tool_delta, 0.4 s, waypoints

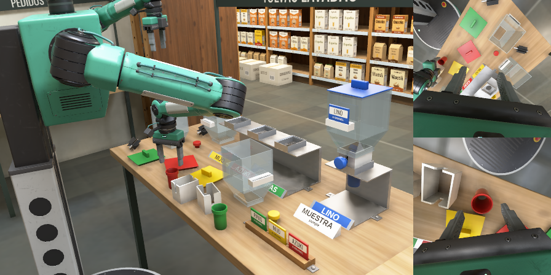R -180 601 1341, 0 100 -1, -88 0 47, 72. L -216 224 1652, 0 100 0, 49 0 87, 60. Base. Camera 710, -3 36 93, 100 8 0

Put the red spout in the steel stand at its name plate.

R502500537500499501500 L500500500 B500500500
